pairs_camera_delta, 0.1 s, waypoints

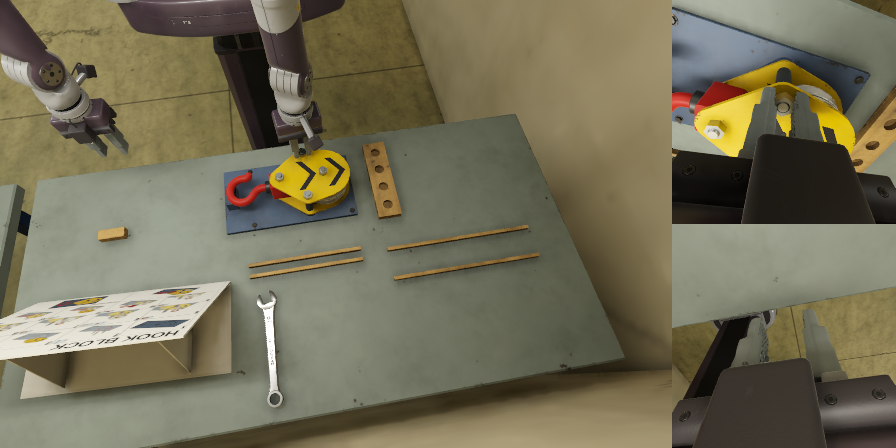R -487 -167 805, 1 39 92, -99 14 -5, 35. L -80 -173 855, 0 40 92, 96 -26 12, 18. Base. Camera 816, 0 -40 -92

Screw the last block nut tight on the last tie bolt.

R: position x=+1 y=+0 z=+0 rotation rx=+0.0 ry=+0.1 rz=+0.6 | L: position x=+2 y=-1 z=+0 rotation rx=+0.2 ry=+0.7 rz=-0.2 grip=-18 | base forward=+0 left=+0 turn_left=+0.0
